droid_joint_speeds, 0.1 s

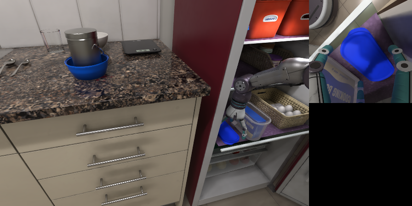R joints -21 79 48 52 1, 522 181 633, 0 0 -100, 94 35 0, 118, tips 0 -66 123, 57 33 123, -57 33 123. Torso joints 499. Camera 45 652 1162, 80 -20 -56, -24 -97 0

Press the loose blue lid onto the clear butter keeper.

[0.00, 0.07, -0.08, 0.01, 0.00, 0.01, 0.000, 0.000, 0.000, 0.000, 0.000, 0.000, 0.000, 0.000, 0.000, 0.000]
